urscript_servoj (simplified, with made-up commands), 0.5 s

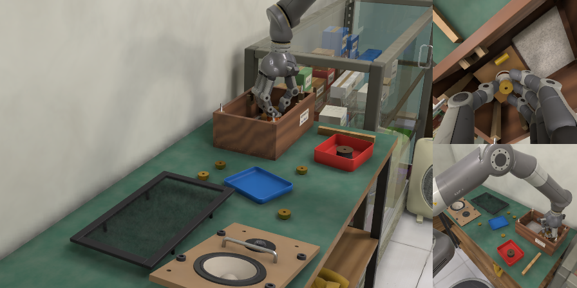R joints 36 60 -4 73 -6 55 -94, 599 -405 77, 4 3 -100, 81 59 5, 25, tips 0 -23 175, 30 17 176, 0 25 179, -30 16 176. Torso joints 843. Base. Camera 378 1218 683, 22 -88 -41, -97 -24 -1
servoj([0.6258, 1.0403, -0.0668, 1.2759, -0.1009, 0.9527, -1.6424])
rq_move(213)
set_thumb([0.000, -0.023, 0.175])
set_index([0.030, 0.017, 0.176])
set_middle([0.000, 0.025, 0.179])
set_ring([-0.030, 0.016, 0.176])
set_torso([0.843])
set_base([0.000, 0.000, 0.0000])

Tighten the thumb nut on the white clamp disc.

servoj([0.4474, 1.0419, -0.3234, 1.3281, 0.1772, 0.9132, -0.7026])
rq_move(238)
set_thumb([0.000, -0.013, 0.172])
set_middle([0.000, 0.015, 0.176])
